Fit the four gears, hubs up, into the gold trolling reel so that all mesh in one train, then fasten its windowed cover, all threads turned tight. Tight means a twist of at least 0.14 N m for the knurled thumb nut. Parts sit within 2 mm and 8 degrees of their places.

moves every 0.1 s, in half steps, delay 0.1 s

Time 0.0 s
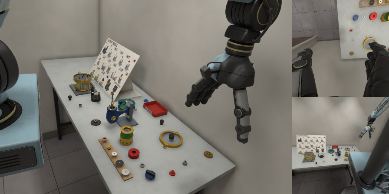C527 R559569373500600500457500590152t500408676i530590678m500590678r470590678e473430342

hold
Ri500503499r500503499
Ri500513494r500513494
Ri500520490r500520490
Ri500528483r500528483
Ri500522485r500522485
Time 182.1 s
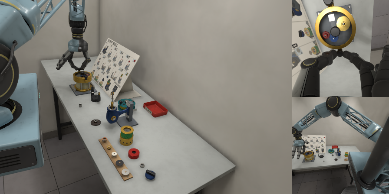C527 R409615555500600500403500475013t500479676i530616664m500516678r470615664e434487458

R500498500498596500500i500492505r500492505e456488497
R502498500498596500500r500492505
R502498500500598500500i500497502m500485494r500492505
R502498498500598500500i500496502r500492505
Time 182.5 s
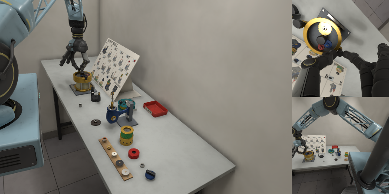C527 R409615555500600500410500544013t500480676i530606671m500516678r470606671e425485458

R502498498500596500500
R502498498500596500500
R502498498500596500500t500509497i500497502r500499500
R502498498500596500500i500496502
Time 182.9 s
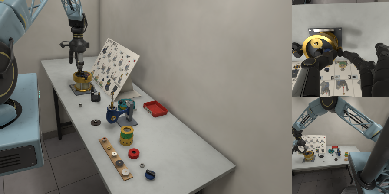C527 R409615555499600500461500592013t500480676i530602673m500516678r470598675e418484458

R502498498498596500500
R500498498498596500500i500499500r500498501
R502498498500596498500i500499500r500497501
R502498498500598498500i500498501
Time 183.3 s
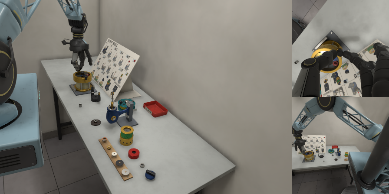C527 R409615555499600500530501595013t500480676i530598675m500516678r470598675e410484458

R500498498500598500500
R500498498500596500500i500497501
R502498498500596500500
R502498498500596500500e455510499
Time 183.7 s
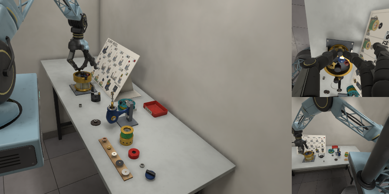C527 R410615555499600500585500553013t500480676i530596676m500516678r470595676e402484457

R502498498500596500500
R500498500500576498500
R500500500500538498500
R500500500500510500500
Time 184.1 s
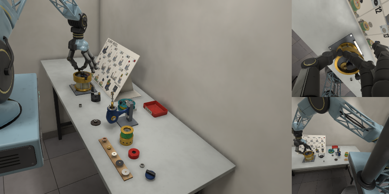C527 R410615555499600500600501490013t500480676i530595676m500516678r470595676e394486457

hold
hold
R500500498500492498500t500505498m500492497
R500500498500482500500t500499500m500499500
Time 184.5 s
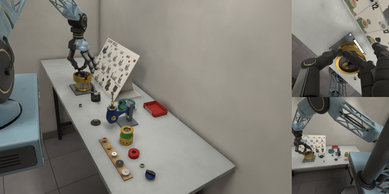C527 R410615555499600500599501486013t500480676i530595676m500516678r470595676e394486457

R500500500500468500500m500501500
R502500500500452500500t500499500
R500500500500430500500t500499500m500501500
R500500500500412500500m500501500
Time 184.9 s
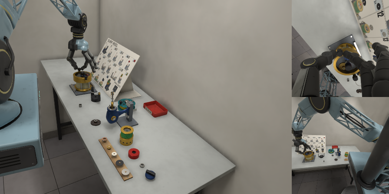C527 R410615555500600500600500509016t500478676i530595676m500518678r470595676e396485457

R500500500500404500500t500495500i500502499m500505500r500502499
R500500500500402500500i500515492m500506499r500515492
R500498500500402500500t500496499i500520489r500520489
R500498500500402500500t500500499i500520488m500502500r500520488
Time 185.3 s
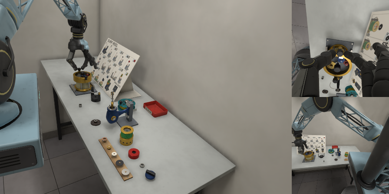C527 R410615555500600500572500569024t500474676i530598674m500521678r470598674e404484457

R500498498500404500500i500515489r500515489
R498500498500404500500i500510492r500510492
R498500500500402502500t500501500i500507494r500507494
R500500500500402502500
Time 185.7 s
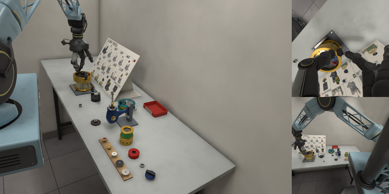C527 R409615555500600500509500600026t500474676i530620661m500523678r470620661e412484458

R502500500500404500500i500502498r500502498
R500498498500404500500e531502500
R498498498500404500500r500501499
R500500498500404500500
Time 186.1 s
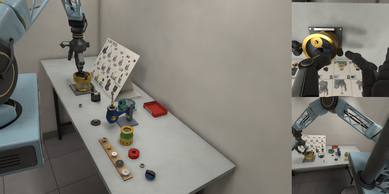C527 R409615556500600500442500581026t500474676i530624657m500523678r470624657e420484458

R498500500500402500500
R500500500500402502500
R500500498500404502500
R500502498501418496500
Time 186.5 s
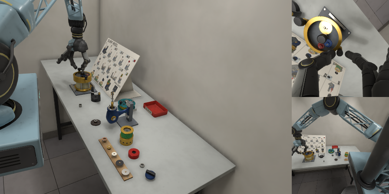C527 R409615556500600500403500523026t500475676i530624657m500523678r470624657e428486458

R496502499503444484500
R494502499504472480500
R496500499502490488500
hold
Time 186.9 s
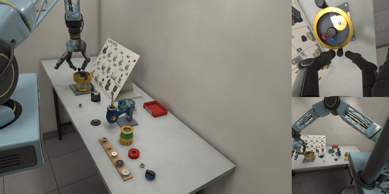C527 R409615555508600502403508479026t500475676i530624657m500523678r470624657e427486458

hold
hold
hold
R500500498500504500500t500501500m500499500
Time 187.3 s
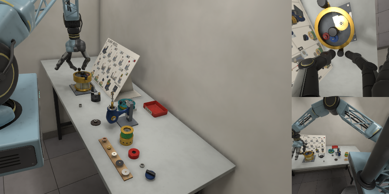C527 R409615555509600502403510479026t500475676i530624657m500523678r470624657e426486458

R498500498500508500500t500504500m500495500
R498498500500510500500
R500498500500512500500t500504500m500495500
R500500500500518500500t500499500m500495500
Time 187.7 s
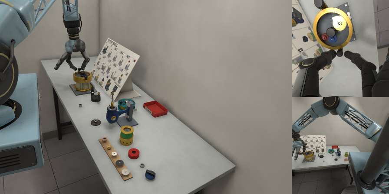C527 R409615555509600502402510483020t500477676i530624657m500520678r470624657e426486458

R498500500500524500500t500499500m500495500
R498500500500530500500t500504499m500494498
R502500500500536500500t500515495i500495505m500482492r500495505
R502500500500538500500t500523490i500493506m500471484r500493506
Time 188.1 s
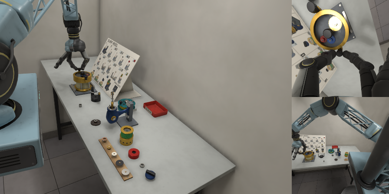C527 R408615555510600500400510500016t500476676i530624657m500516678r470624657e424486459

R500500500498540500500t500525489i500493506m500466481r500493506
R500502500498540500500i500492506m500465481r500490508
R500502500500540500500i500492506r500493505
R500502498500540500500i500492506
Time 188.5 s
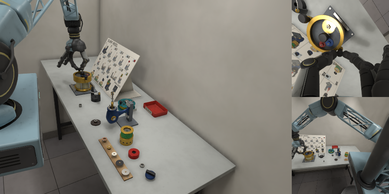C527 R409615556509600497404510528013t500479675i530617664m500515677r470614666e421488460

R500502498500540500500i500492505r500497502
R500502500500540500500i500492505
R500502500500540500500
R502502500500540500500i500493504
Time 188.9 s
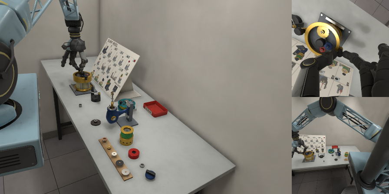C527 R409615555508600494416510554012t500480675i530607671m500515677r470606672e418489460

R502502500500540500500
R500504498500540500500
R500504498500540500500i500497501r500502499
R502504500500540500500
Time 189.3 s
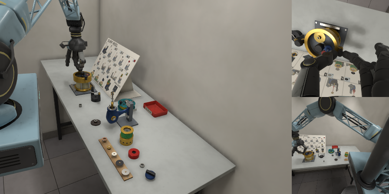C527 R409615556506599492436510576011t500481675i530600674m500515677r470606672e417490461

R502504500500540500500i500497501
R502504500500540500500i500496501
R502506500500538500500
R504506501502530500500
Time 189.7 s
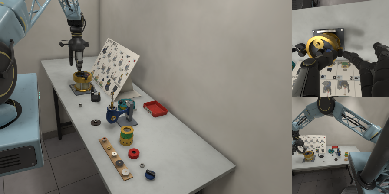C527 R409615556504599490460510591010t500482674i530596675m500515677r470608671e415491461

R506508501502520500500
R506508499500514500500
R506508499500514500500t500519492m500469483
R506508499500514500500t500515494i500502500m500474487r500501499
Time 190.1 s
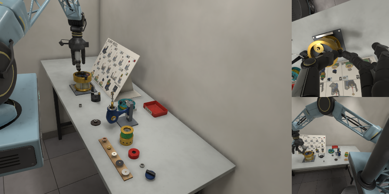C527 R408615556502599490476510596008t500483674i530594676m500514677r470608670e415491461

R506508499500514500500t500511496i500504498m500480490r500502498
R506510499500512500500t500507498i500507497m500485494r500503498
R506510499500512500500t500503500i500509496m500491497r500501499
R507510497500514500500t500500501i500511494m500496499r500502499
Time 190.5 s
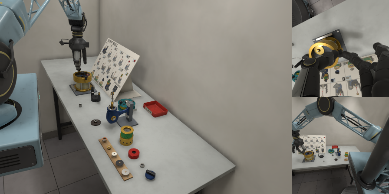C527 R408614556501599490485510598008t500483674i530598674m500513677r470609669e414491461

R509510498500514500500t500501500i500511494r500504496
R509510498500514498500i500509494m500495498r500505496
R509508498500516498500i500507495r500507495
R509508498500524500500t500503499m500493498
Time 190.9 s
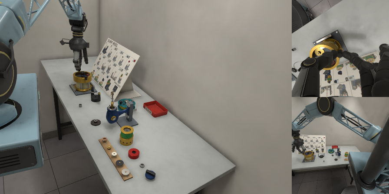C527 R408615556500599490495510599011t500481675i530611668m500515677r470611668e414491461

R511508498500532500500
R511506498500538500500t500505499i500499500m500491497r500504496e490500500
R507506497500540500500t500506498m500488495r500502498e488498500
R507506497500540500500i500498502m500487495
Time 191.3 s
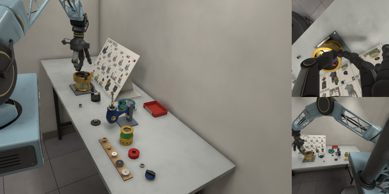C527 R409615556498599490516510598012t500480675i530614665m500516678r470616664e413491461

R507506497500540500500t500507498m500486495r500503498
R505506497500540500500t500508497i500498502m500485494
R505506497500540498500
R505506497500540498500t500509497i500497501m500483493r500501499
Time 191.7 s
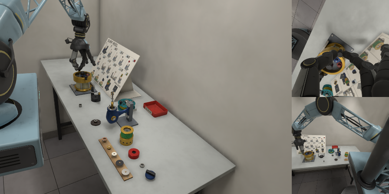C527 R409615556495599491544510589012t500481675i530613667m500516677r470615665e412490461

R505504495500536500500t500510497i500497502m500482493
R507504495500524500500i500497502m500481492
Rt500511496m500479491r500501499
Ri500497502
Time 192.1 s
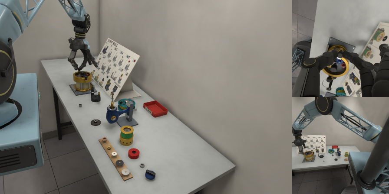C527 R409615556493600493564510576011t500482675i530609669m500515677r470613667e410489460

Rt500512495i500497502m500478490r500502499
R500498498500500500500m500477489
Rt500513495i500497501m500476489r500502499
Rt500513495i500498501m500475488
